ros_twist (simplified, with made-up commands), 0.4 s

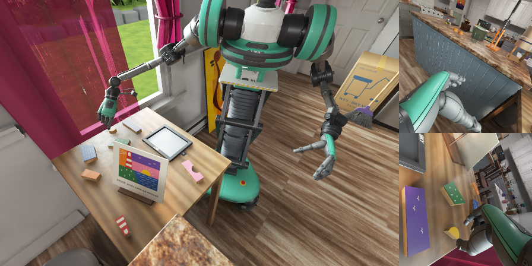R 318 -650 858, 14 -31 -94, 93 36 2, 22, tips 15 21 125, 15 72 126, 6 44 74, -10 40 66, -22 39 60. L 382 270 968, 41 -71 -57, -86 -51 2, 96, tips 15 12 123, 21 -106 124, 4 -106 125, -13 -107 122, -28 -104 102. Base. Camera 903 -26 1532, -69 -17 -70, -26 96 3

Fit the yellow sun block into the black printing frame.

right_twist: {linear: {x: -0.001, y: 0.001, z: -0.006}, angular: {x: 0.00, y: 0.00, z: 0.00}}
right_gripper: {position: 0.022}
right_thumb: {thumb_x: 0.000, thumb_y: 0.000, thumb_z: 0.000}
right_index: {index_x: 0.000, index_y: 0.000, index_z: 0.000}
right_middle: {middle_x: 0.000, middle_y: 0.000, middle_z: 0.000}
right_ring: {ring_x: 0.000, ring_y: 0.000, ring_z: 0.000}
right_little: {little_x: 0.000, little_y: 0.000, little_z: 0.000}
left_twist: {linear: {x: 0.000, y: 0.000, z: 0.000}, angular: {x: 0.00, y: 0.00, z: 0.00}}
left_gripper: {position: 0.096}
left_thumb: {thumb_x: 0.000, thumb_y: 0.000, thumb_z: 0.000}
left_index: {index_x: 0.000, index_y: 0.000, index_z: 0.000}
left_middle: {middle_x: 0.000, middle_y: 0.000, middle_z: 0.000}
left_ring: {ring_x: 0.000, ring_y: 0.000, ring_z: 0.000}
left_little: {little_x: 0.000, little_y: 0.000, little_z: 0.000}
cmd_vel: {linear: {x: 0.000, y: 0.000}, angular: {z: 0.000}}
